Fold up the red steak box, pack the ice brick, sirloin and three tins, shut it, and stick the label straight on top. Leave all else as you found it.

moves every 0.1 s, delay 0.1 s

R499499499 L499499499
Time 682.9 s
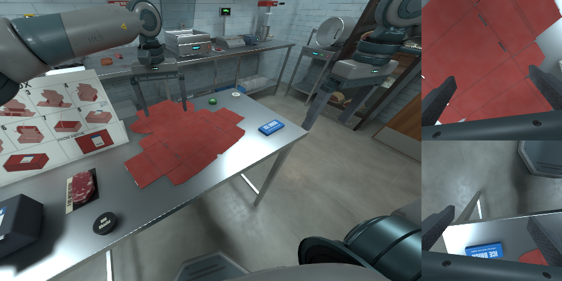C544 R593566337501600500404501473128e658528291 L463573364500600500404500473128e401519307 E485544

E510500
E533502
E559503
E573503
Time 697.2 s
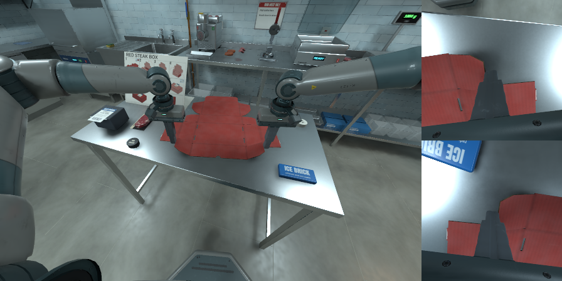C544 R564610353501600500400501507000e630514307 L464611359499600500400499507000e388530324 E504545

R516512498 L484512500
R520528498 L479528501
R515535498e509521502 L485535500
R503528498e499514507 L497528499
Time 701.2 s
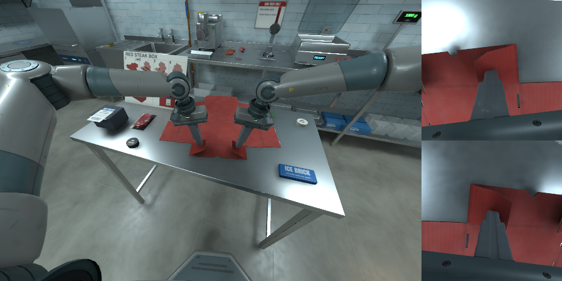C545 R535610354479598501402479507000e620517314 L493610357520598499402521507000e399534330 E504545

R524474536e496497501 L482474539500500504500
R533492550499500497500e497510506 L475492555
R538501556499500497500e495516510 L471501561500500503500
R541506555500500495500e491517513 L468506560501500505500
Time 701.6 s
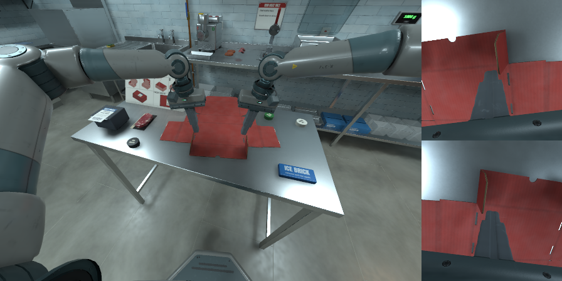C544 R543600366485599501401485507000e619515315 L488600370515599499401515507000e402529331 E504545

R542509552500500493500e486517515 L466509558501500507500
R544512550501500492500e483518517 L464512556501500508500
R544516551500500491500e478521519 L464515557502499509500
R544519552501500491500e475523521 L465519557502499509500
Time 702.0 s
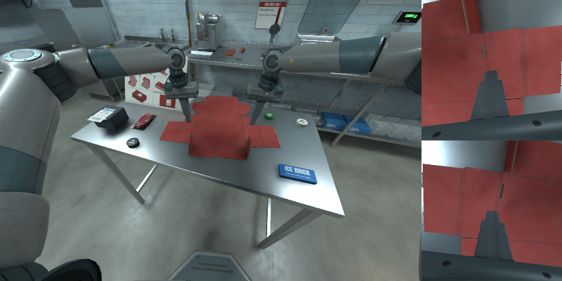C545 R554602381490600500401490507000e616518318 L478602386510599498401510507000e405531333 E504545

R541522552501500492500e470526523 L467522557502500508500
R537526552501500494500 L471525557502500506500
R532527549 L475527554
R522521535 L483521538
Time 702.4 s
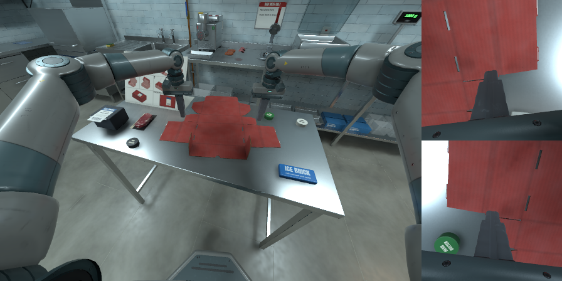C545 R567609398498600499400498507000e608526324 L467609405502600499400502507000e415536337 E504545

R512512519
R505504506 L496504507
hold
hold
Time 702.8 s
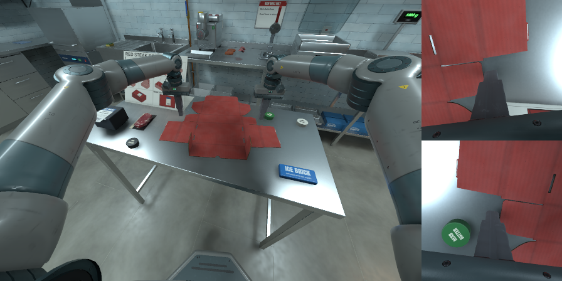C545 R573614407500600500400500507000e602533327 L463614414500600500400500506000e421541339 E504545

hold
R500510499 L501510500500501500500
R500518497500501500500 L501518500
R500519496 L502519499
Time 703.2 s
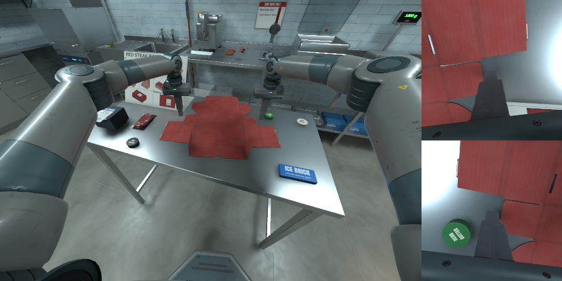C545 R573615408500600500400500507000e602533328 L463615415500600500400500507000e422541340 E504545

R499513497 L502513499
R497506498 L504506498
R494502498 L505502498
R492500499 L507500498
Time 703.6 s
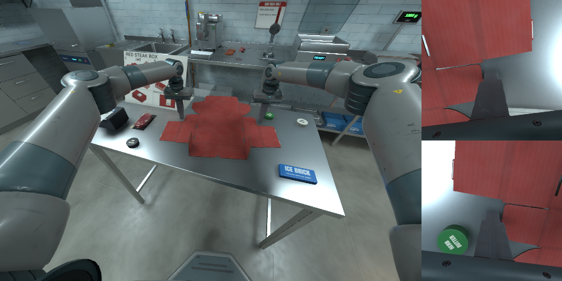C545 R573620407500600500400500507000e603536328 L463620415500600500400500507000e422544340 E504545

R492500499 L507500498
L506500498
R497499499 L504499498e508500502
R496494499 L504494498e509497503
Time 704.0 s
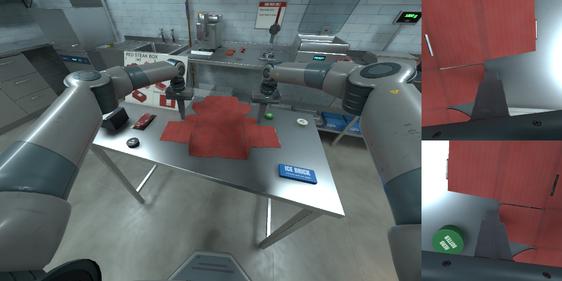C545 R571620407500600500400500508000e601536328 L465620415500600500400500507000e424545340 E504545

R496488499 L505488498
R494481499 L506481498
R492477498 L508477497
R490476499 L510476497
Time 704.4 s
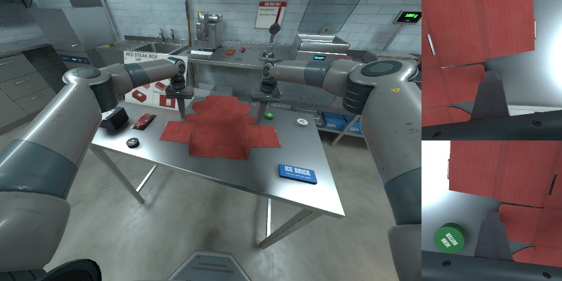C545 R571618407501600500400501508000e601535328 L465618415499600500400499507000e424542340 E504545

R488476499 L513476497
R486478499 L515478497
R487482499 L513483497
R501496498 L499496499
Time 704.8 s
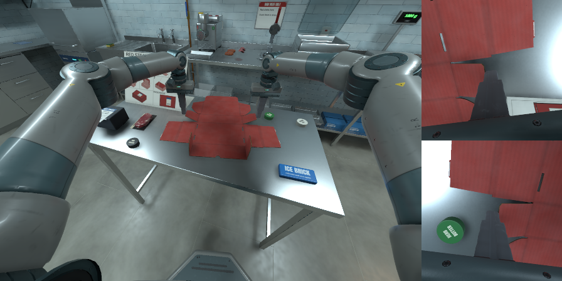C545 R568610408501600500400501508000e599530328 L468610415499600500400499507000e426538340 E504545

R515511497 L484512500
R520528497 L480528500
R515535498 L485535500e494521501
R503528498 L498528498e503515502
